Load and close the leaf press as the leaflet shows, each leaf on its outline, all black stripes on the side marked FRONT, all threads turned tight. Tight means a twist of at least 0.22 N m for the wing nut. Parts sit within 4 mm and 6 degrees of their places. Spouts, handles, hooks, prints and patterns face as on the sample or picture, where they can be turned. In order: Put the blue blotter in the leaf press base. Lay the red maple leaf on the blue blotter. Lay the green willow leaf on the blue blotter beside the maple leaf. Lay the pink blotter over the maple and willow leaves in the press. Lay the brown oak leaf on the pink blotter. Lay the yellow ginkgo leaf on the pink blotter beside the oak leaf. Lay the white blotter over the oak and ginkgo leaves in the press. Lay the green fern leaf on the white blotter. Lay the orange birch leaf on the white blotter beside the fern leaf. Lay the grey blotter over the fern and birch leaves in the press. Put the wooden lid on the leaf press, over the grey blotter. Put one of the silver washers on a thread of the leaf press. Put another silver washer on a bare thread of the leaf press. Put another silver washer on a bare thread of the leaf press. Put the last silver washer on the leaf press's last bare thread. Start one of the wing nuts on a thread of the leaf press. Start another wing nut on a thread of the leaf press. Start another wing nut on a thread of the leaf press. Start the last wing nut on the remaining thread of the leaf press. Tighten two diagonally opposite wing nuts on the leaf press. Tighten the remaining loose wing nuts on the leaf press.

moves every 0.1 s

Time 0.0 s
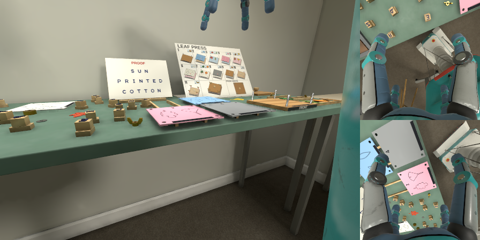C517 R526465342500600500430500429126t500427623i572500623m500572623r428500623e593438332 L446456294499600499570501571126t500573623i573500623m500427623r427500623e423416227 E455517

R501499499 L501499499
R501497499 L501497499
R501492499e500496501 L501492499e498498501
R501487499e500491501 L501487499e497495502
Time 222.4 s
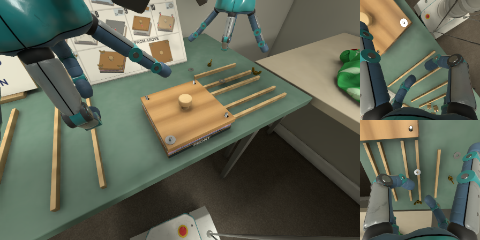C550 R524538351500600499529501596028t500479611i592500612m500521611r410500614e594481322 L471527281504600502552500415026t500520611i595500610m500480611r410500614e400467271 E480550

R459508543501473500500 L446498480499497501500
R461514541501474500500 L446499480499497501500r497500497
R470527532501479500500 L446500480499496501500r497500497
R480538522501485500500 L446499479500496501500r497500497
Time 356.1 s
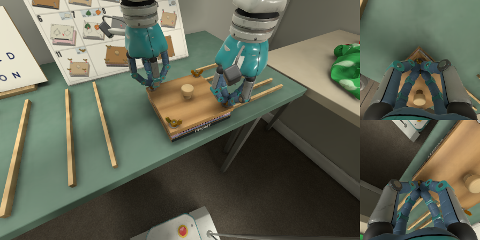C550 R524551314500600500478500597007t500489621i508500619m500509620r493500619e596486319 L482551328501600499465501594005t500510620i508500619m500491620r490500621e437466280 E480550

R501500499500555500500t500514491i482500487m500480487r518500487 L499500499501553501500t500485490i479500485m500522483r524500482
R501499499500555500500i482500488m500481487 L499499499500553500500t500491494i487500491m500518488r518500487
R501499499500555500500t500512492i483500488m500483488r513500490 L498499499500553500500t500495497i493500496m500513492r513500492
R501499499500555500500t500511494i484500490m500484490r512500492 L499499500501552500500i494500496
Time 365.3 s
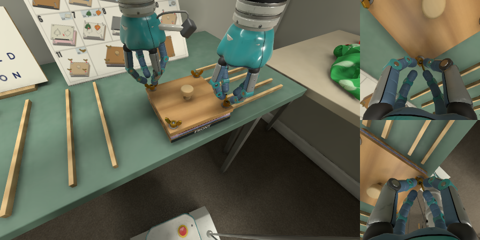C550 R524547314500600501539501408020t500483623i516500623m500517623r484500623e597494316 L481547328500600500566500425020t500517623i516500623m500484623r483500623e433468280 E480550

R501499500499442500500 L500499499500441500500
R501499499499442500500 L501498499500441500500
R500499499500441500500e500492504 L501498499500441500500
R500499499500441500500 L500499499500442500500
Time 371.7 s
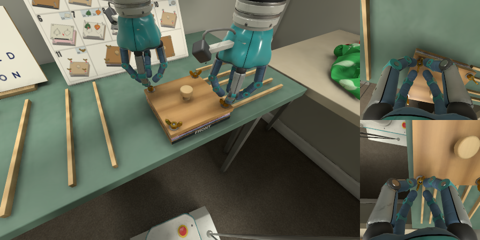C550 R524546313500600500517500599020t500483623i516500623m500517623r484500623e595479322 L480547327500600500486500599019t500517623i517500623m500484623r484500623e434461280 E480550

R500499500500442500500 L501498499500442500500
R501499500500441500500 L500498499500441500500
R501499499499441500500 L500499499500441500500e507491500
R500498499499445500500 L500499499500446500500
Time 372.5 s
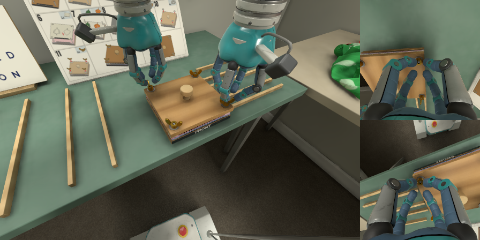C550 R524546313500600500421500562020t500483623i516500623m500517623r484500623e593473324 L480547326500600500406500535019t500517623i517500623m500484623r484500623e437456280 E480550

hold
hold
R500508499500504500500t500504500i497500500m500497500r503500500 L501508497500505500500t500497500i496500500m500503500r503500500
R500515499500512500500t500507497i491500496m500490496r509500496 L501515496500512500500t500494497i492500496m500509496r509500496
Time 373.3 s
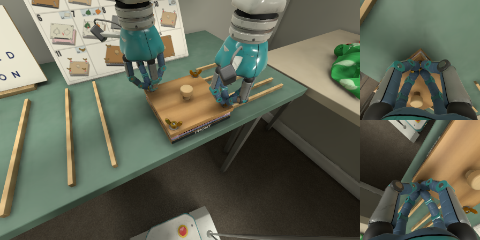C550 R524551313500600499484501599003t500493619i510500620m500509620r491500620e594479322 L480552326500600500456500590009t500511622i508500620m500489622r491500621e436462280 E480550

R500499499501559500500t500508495i484500490m500484490r516500490 L499499499500559501500i494500497r508500496
R500499499500558500500t500504498i489500494m500489494r510500494 L500500499500559501500t500495497
R500499499500558500500m500490494 L500500499500559500500t500497498i496500498m500508496r506500497
R500499499500559500500t500503498i490500494r509500494 L500500499500559500500t500498499i497500499m500506497r505500498
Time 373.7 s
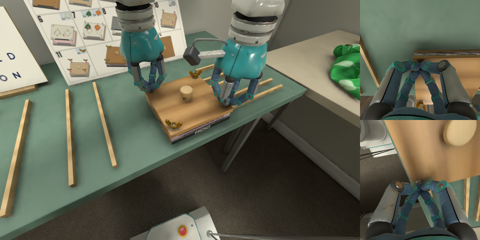C550 R524551313500600499565500576003t500493619i509500621m500509621r491500620e595485320 L480552326500600500541500591007t500510621i508500620m500490622r491500621e434465280 E480550

R500499499501558500500t500503499i490500495m500491495r509500495 L500500499500558500500i498500499m500505498r504500498
R500499499501559500500 L500500498500559500500
R500499499501559500500t500502499i491500495r508500496 L500500498500559500500t500498499i499500499m500504498r503500499
R500500499500559500500i492500496m500492496r507500496 L500500498500559500500t500499500i499500500r502500499
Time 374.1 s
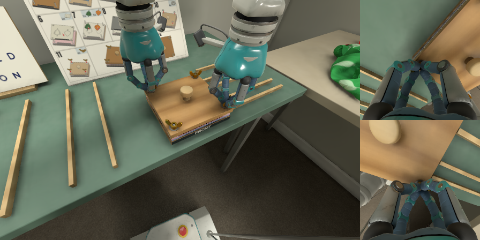C550 R524551313500600500600500499003t500493620i509500621m500509621r491500620e596491318 L480552326500600500596500527008t500511622i509500621m500489622r491500621e433467280 E480550

R500500499500558500500t500501500i494500497m500494497r505500497 L500500498500559500500m500503499
R500500499501558500500t500499500i495500497m500495497r504500498e501513494 L500500498500559500500i500500501r501500500
R500500499501559500500i496500497m500496497r503500498 L500500498500559500500i501500500m500502499
R500500499500559500500t500499500i497500498m500497498 L500500498500559500500t500500499i502500501m500501500r499500501
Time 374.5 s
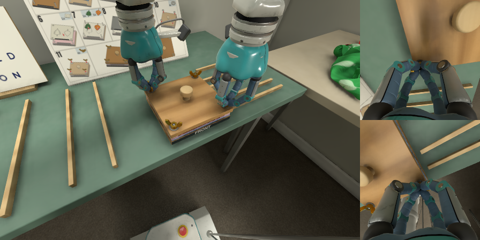C550 R524551313500600500564500423004t500492620i510500621m500509620r491500620e597497315 L480552326500600500583500444009t500511622i509500621m500489622r491500621e432469280 E480550

R500499499500558500500 L499500498500559500500t500501500r498500501
R500499499501558500500t500502499i492500496m500493496r507500496 L499500498500559500500i503500501m500500499r497500501
R500499499501559500500t500503499 L499500498500559501500i502500501m500501499r498500501
R500499499500559500500t500501500i494500497m500494497r506500497 L499500498500559501500t500498499i499500500m500502498r500501500
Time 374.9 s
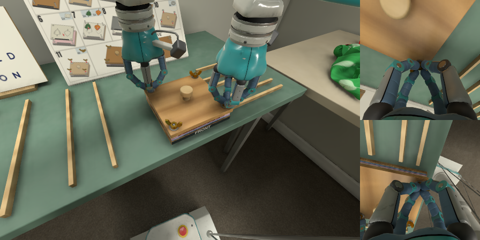C550 R524551313500600500482500402003t500492620i509500620m500509620r491500620e596504311 L480552326500600500510500401010t500512622i510500621m500488622r489500622e431471280 E480550

R500499499500558500500t500501500i493500497e498510494 L500500498500559500500t500496499i497500499m500505498r504500498
R500498499500554500500i494500497e499504498 L499499498500554500500t500497499
R500492499500530500500t500499501i497500499m500497499r503500499 L499492499500531500500t500499500i499500500m500502500r501500500
R500486499500502500500t500494502i503500501m500503501r497500501e500486509 L500486499500502500500t500502500i502500500m500499500r498500501
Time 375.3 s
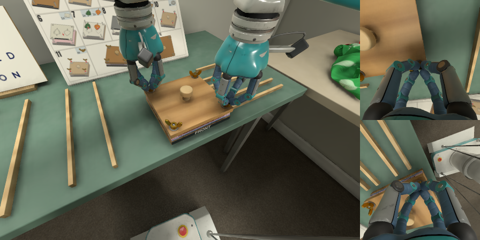C550 R524550313500600500431500427002t500492620i509500620m500507620r492500620e596507309 L480550326500600500453500412009t500511622i509500621m500489622r491500621e430471279 E480550

R500486500500473500500t500491503i507500503m500508503r493500503e502474516 L501485499500473500500t500504500i504500500m500497500r496500501
R501491499500452500500i508500503m500509503r492500503e502475514 L500491499500452500500m500496500r495500501
R501496499500443500500i506500502e502480510 L500496500500443500500t500504501i504500502m500496501r495500501
R500498499500442500500 L500498500500442500500i504500502m500497501r496500501
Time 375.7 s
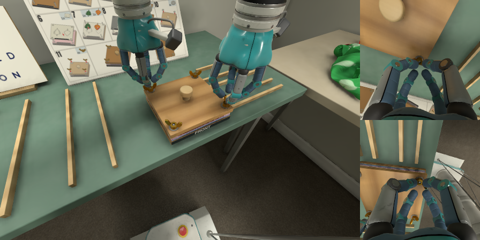C550 R524547313500600500494500400019t500484623i516500623m500516623r484500623e597497315 L480548326500600500521500402016t500515622i513500622m500486622r486500622e430468280 E480550

R500498500500442500500 L501499499500442500500r497500501e504495501
R500498500500442500500 L501498499500442500500i503500501
R501499499500441500500 L500498499500441500500m500499500r498500500
R501499499500441500500 L500499499500441500500r499500500
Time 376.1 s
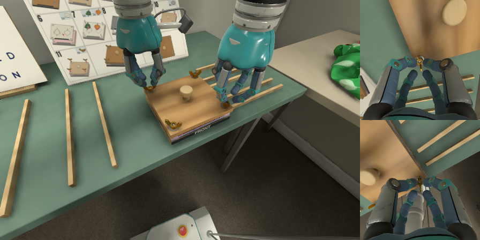C550 R524547313500600500572501431020t500484623i517500623m500517623r484500623e597490318 L480547325500600500588500453019t500516623i516500623m500484623r484500623e431466280 E480550

R500499499499441500500e499492503 L500499500500441500500m500499500
R500498499499442500500 L501498500500441500500
R500499499500441500500 L501498499500441500500
R500499500500442500500 L500499498500442500500
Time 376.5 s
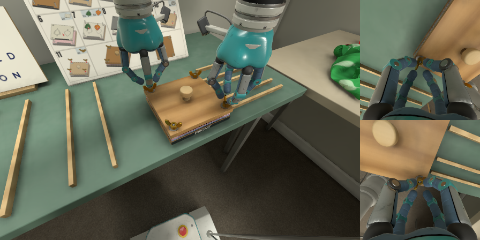C550 R524547313500600500600500500020t500484623i517500623m500517623r484500623e596486319 L480548326500600500596500527019t500516623i517500623m500483623r484500623e432464280 E480550

R500499499500442500500 L500499499500442500500e503494500
R501498500500441500500 L501498500500441500500
R501498500500441500500 L501498499500441500500
R500499499500442500500 L501499499500441500500
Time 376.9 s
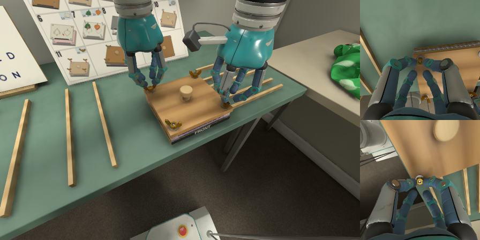C550 R524547313500600500556500583020t500484623i517500623m500517623r484500623e595481321 L480547326500600500531500595019t500516623i517500623m500483623r484500623e433462280 E480550

R500499499499441500500 L500499499500441500500
R500498499499441500500 L500498499500441500500
R501498499500441500500 L500498499500442500500e505492500
R500499499500441500500 L501498499500442500500
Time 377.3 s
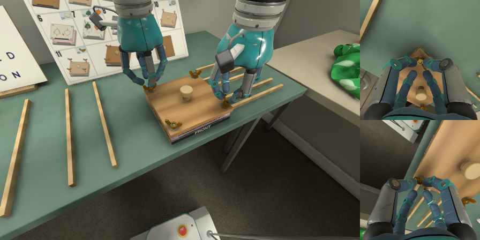C550 R524547313500600500472500596020t500484623i517500623m500517623r484500623e594477323 L480547326500600500447500585019t500516623i517500623m500483623r484500623e435459280 E480550

R500499500500442500500 L501498499500441500500
R500499500500446500500 L500499500500445500500
R501498499500465500500 L500499500500465500500
hold
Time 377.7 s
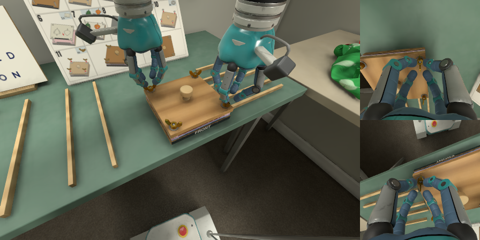C550 R524547313500600500422500562020t500484623i517500623m500517623r484500623e593473324 L480547326500600500408500538019t500516623i517500623m500483623r484500623e438456280 E480550

R500498499500498500500 L500498499500498500500
hold
hold
R499508499500508500500t500503500i496500500m500497500r503500500 L500508499500504500500t500497500i497500500m500503500r503500500
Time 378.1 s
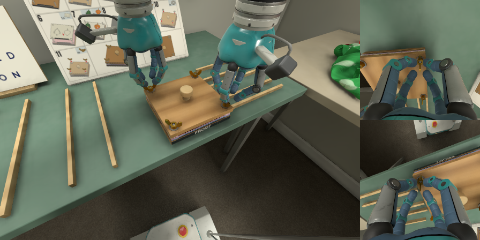C550 R524546313500600500421500561020t500484623i517500623m500517623r484500623e593473324 L480547326500600500407500537019t500516623i517500623m500483623r484500623e437456280 E480550

R499516498500518500500t500506497i490500496m500491496r509500496 L500516499500510500500t500494497i491500496m500509496r509500496
R499513498500534500500t500503500i497500500m500497500r503500500 L500513499500529500500t500497500i497500500m500503500r503500500
R500504499500549500500t500507496i489500494m500489494r511500494 L500503499501548500500t500493497i490500495m500510495r510500495
R500499499501556500500t500513493i482500489m500482489r517500489 L500499498501557500500t500487493i481500488m500518489r519500489
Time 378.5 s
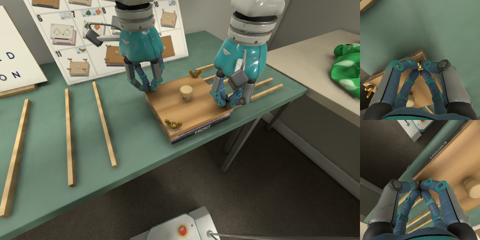C550 R523551313500600500467501595010t500488622i509500621m500511621r490500621e593479323 L480552326500600500437500578006t500510621i511500621m500491621r488500622e437461280 E480550

R500499499501557500500r517500489 L500499499500558500500t500484489i475500483m500524483r524500483
R500499499500558500500t500508496i489500493m500488493r512500493e503510496 L500499499500559501500t500493496i487500492m500513492r516500491
R500499499500558500500t500505497i492500495m500491495r510500495 L500499499501559500500t500500499i496500498m500504498r506500497
R500499499500558500500t500504498i493500496m500492496r508500496 L500499499501559500500t500501501i497500499m500503499r505500498
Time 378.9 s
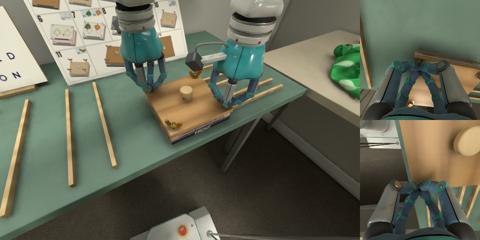C550 R523552313500600500550500587007t500490621i508500620m500510621r491500621e594484321 L480552326500600500519500598003t500508620i509500620m500492620r490500621e435464280 E480550

R501499499501558500500 L500499499500559500500i498500499m500502499r504500498
R501499498501558500500t500505497i492500495m500491495r509500495 L500500499500559500500t500499500i495500498m500504498r506500497
R500500498500558500500t500504498i494500497m500493497r507500497 L500500499500559500500i494500497m500505497r507500496
R500500498500558500500t500505498i493500496m500492496r508500496 L500500499500559500500i495500497
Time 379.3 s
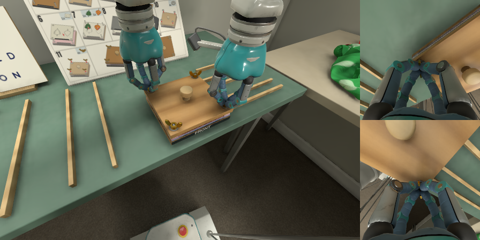C550 R523552313500600500596500529007t500490621i508500620m500510621r491500621e596490318 L480552326500600500582500557003t500508620i509500621m500492620r489500621e433467280 E480550

R500499498500558500500t500505497i492500495m500491495r509500495 L500500499500559500500t500500499i496500498m500503498r505500497
R500500498500558500500 L500500499500559500500t500501500i497500498
R500500498501558500500i493500496m500492496r508500496 L500500499500559500500i497500499m500502499r504500498
R500500498501558500500t500504498i494500496m500493496r507500496 L500500499500559500500t500499499i494500497m500505497r507500496
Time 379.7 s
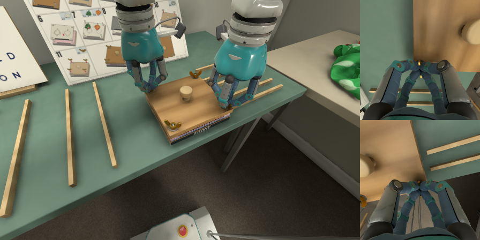C550 R523552313500600500578500437007t500490621i508500620m500510621r491500621e596496315 L480552326500600500593500463003t500508620i509500620m500492620r489500621e432469280 E480550

R500500499501558500500i493500496 L500500498500559500500t500497498i491500495m500508495r510500494
R500500499501557500500m500492496r508500496 L500500498500559500500t500496498r511500494e499501500
R500499500501557500500 L500500498500559500500t500496498i489500494m500509494r512500493
R500499500500558500500e498516490 L500500499500559500500t500495498m500510494
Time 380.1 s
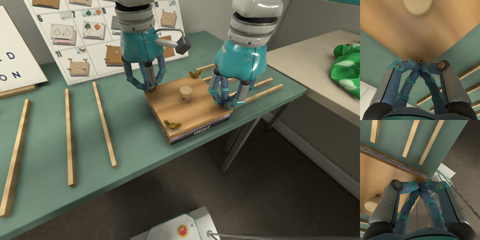C550 R523551313500600500504500400007t500490621i508500620m500510621r491500621e596504311 L480552326500600500532500405003t500508620i509500620m500492620r490500621e432469280 E480550

R500500500500556500500 L500500499500556500500
R499500500501542500500t500503498i494500497m500494497r506500497e499505497 L500500499500543500500
R500500500501528500500t500502499i496500498m500495498r505500498e500497503 L500500499500529500500
R500499500500489500500m500495497r505500497e500501499 L500499500500489500500t500496498i490500495m500509495r511500494
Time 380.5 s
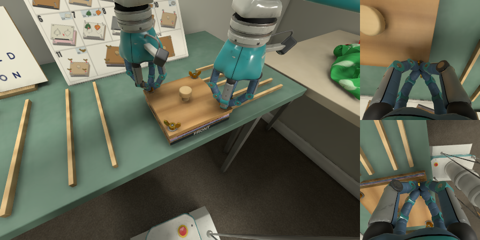C550 R523552313500600500453500412007t500489621i508500621m500510621r491500621e596507309 L480552326501600500479500402003t500508620i509500620m500492620r490500621e431471280 E480550

hold
hold
Rt500502499
hold
Rt500501500i497500499m500497499r503500499 L500500500500504500500t500497498i491500495m500508495r508500495
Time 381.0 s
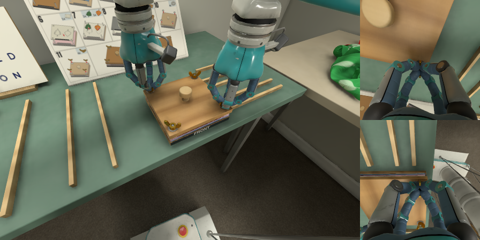C550 R523552313500600500469500405006t500490621i509500621m500509620r491500621e596508309 L480552326500600500497500400003t500507620i509500621m500491620r491500620e431470280 E480550

L500501500500514500500t500502500i497500498m500502498r503500498
L500502499500518501500t500503502i500500501m500499501r500500501
Rt500501499i497500498r504500498 L500502499500512501500t500499500i494500498m500505498r506500498
Ri498500499m500498499r502500499 L500502499500506500500t500494498i488500494m500511495r512500494
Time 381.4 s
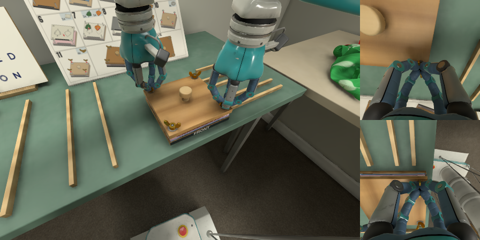C550 R523552313500600500469500405006t500490621i509500621m500509621r491500621e596508309 L480552326500600500479500402003t500508620i509500621m500491620r490500621e431471280 E480550

Rt500499500i499500499m500499499 L500502499500503500500t500494497
L500502499500507500500m500510494
Rt500501500i498500499m500498499r503500499 L500502499500515501500
Rt500503499i496500498m500496498r505500498 L500502499500522500500
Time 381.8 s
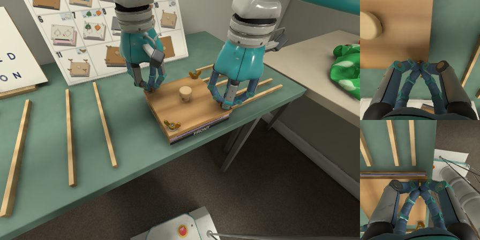C550 R523552313500600500469500405007t500489621i509500621m500509621r491500621e596508309 L480552326500600500471501404002t500507620i509500621m500492621r490500622e431471280 E480550

Rt500503498i495500497m500495497r506500497 L500502499500524500500
Rt500503498i494500497m500494497 L500502499500520500500
Rt500502499i495500498m500495498r505500497 L500502498500512501500
Ri495500497m500495497
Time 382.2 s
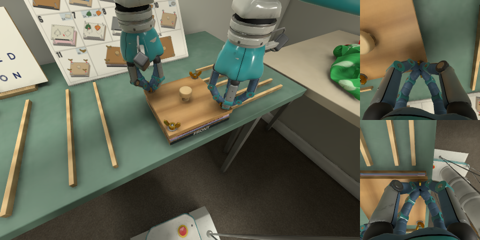C550 R523552313500600500469500405005t500491620i509500621m500509621r491500621e596508309 L480552326501600501445501416002t500507620i509500621m500492621r489500622e431471280 E480550

Rt500502499i494500497m500494497r506500497
Ri495500497m500495497
R501499500500501500500t500501500i496500498m500496498r505500498
R501500500500504500500
R501500500500511500500r504500498e500499501
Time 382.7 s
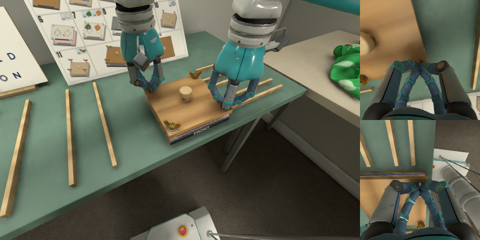C550 R523552313500600500467500406006t500491621i509500621m500509621r491500621e596508309 L480552326500600501445501417002t500507620i509500621m500492621r489500622e431471280 E480550

R501500500500521500500t500500499i497500498m500497498e501496503
R501500500500528500500i498500499m500498499r502500499
R500500500500531500500t500499500i499500499m500499499r501500499
R500497500500524500500i499500500m500499500e499504497
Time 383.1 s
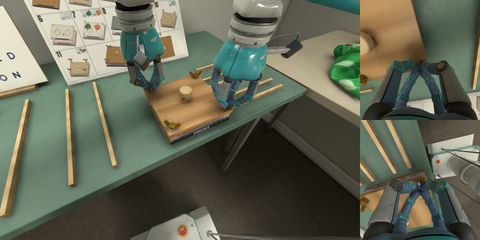C550 R523552313500600500435499424007t500490621i509500621m500510621r491500621e596508308 L480552326500600501445501417002t500507620i509500621m500492621r489500622e431471280 E480550

R500490500500508500500t500497502i503500501m500502501r498500501e500490507
R500485500500487500500t500495502i506500502m500505502r494500502e501480513
R500488500500463500500t500495502i508500503m500506502r492500503e501478513
R500493500500447500500t500496501i506500502r494500502
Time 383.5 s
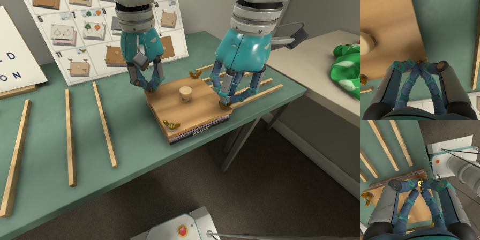C550 R523548313500600500449500414015t500485623i513500622m500513622r487500622e596502312 L480552326500600501445501417002t500507620i509500621m500492621r490500622e431471279 E480550

R500497499500442500500
R500498499499442500500
R500499500499442500500
R500499500500441500500
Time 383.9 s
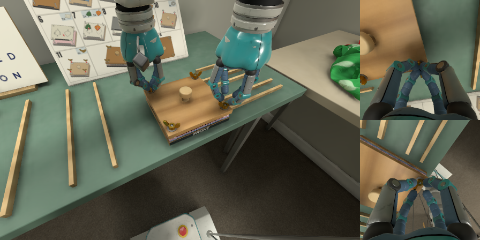C550 R523547313500600499533499406020t500483623i516500623m500516623r484500623e596495316 L480552326500600501444501417002t500507620i509500621m500492621r490500622e431471280 E480550

R501499499500442500500
R500498499500441500500
R500498500500442500500
R500499500500441500500e500492503
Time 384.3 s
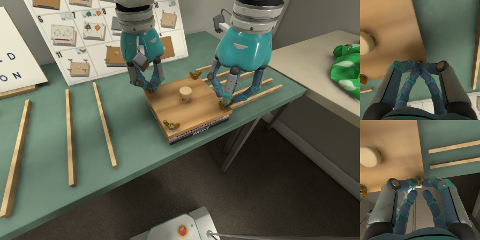C550 R523547313501600500593500464020t500483623i516500623m500516623r484500623e596489319 L480552326500600501444501417002t500507620i509500621m500492621r490500622e431471280 E480550

R500499499500441500500
R500499499500442500500
R500499500499442500500
R501499500499441500500
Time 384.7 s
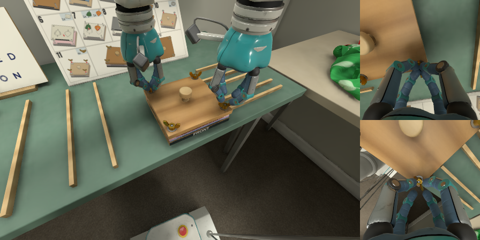C550 R523547313500600501592500538020t500483623i516500623m500516623r484500623e595485320 L480553326500600501444501417002t500507620i509500621m500492621r490500622e431471280 E480550

R501499500500441500500
R500498499500442500500
R500498499500441500500
R500499499500441500500
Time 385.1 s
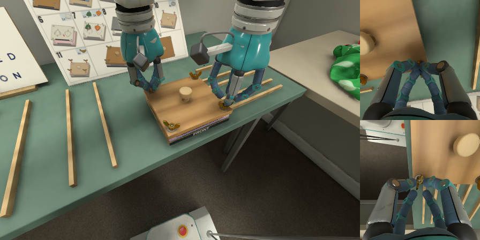C550 R524547313500600501519499598020t500483623i516500623m500516623r484500623e595480322 L480553326500600501444501417002t500507620i509500621m500492621r490500622e431471279 E480550

R500499500500442500500
R500499500499442500500
R500499500499441500500
R500498499500452500500
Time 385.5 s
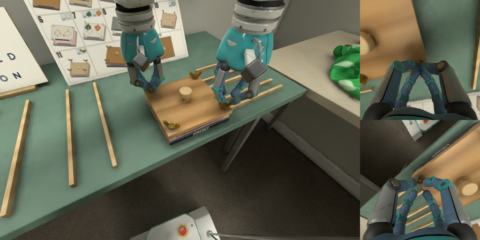C550 R523547313500600500437500578020t500483623i516500623m500516623r484500623e593475323 L480553326500600501444501417002t500507620i509500621m500492621r490500622e431471279 E480550

R500498499500475500500
R500499500
hold
hold
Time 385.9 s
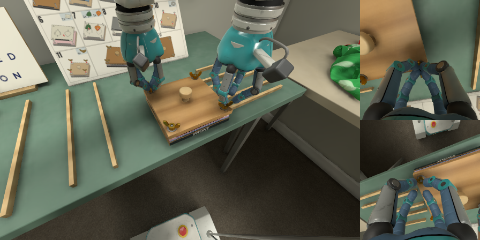C550 R523547313500600500421500562020t500483623i516500623m500516623r484500623e593474323 L480553326500600501444501417002t500507620i509500621m500492621r490500622e431471279 E480550

R500508497500505500500t500502499i496500499m500497499r503500499
R499516496501512500500t500510495i486500493m500486493r514500493
R499512497501530500500t500504499i494500498m500495498r505500498
R499503498500548500500t500510495i485500492m500485492r515500492
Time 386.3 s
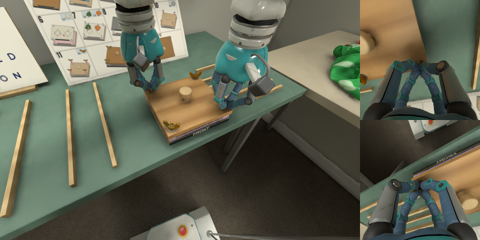C550 R523552312500600500431499572009t500488621i510500621m500510621r489500621e593479323 L480553326500600501444501417002t500507620i509500621m500492621r490500622e431471280 E480550

R500500499500556500500t500514492i478500485m500479486r522500485
R500500500500558500500t500515490i477500483m500478484r524500483
R501500500500559500500t500505497i484500490m500485491r515500491e503511496
R501500500500557500500t500503498i486500491m500487492r513500492
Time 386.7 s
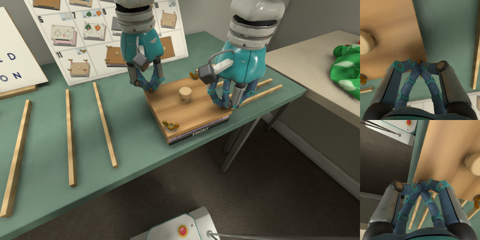C550 R523552312500600500516500599002t500494618i510500621m500509620r491500620e594484321 L480552326500600501444501417002t500507620i509500621m500492621r490500622e431471280 E480550

R500499500500493500500i487500492m500488493r512500493 L500499500500500500500
hold
hold
hold
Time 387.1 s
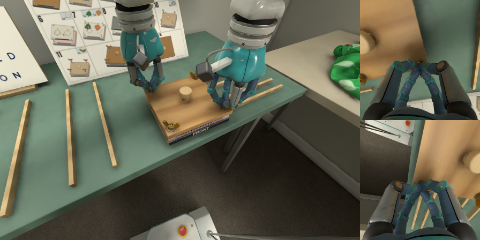C550 R523552312500600500510500599003t500493619i509500620m500509620r491500620e594483321 L480552326500600501445501417002t500507620i509500621m500492621r490500622e431471280 E480550

hold
R501501499500510500500
R501502499500519500500t500494504i503500502m500503502r497500502
R501503499500515500500t500498502i497500499m500497499r503500499
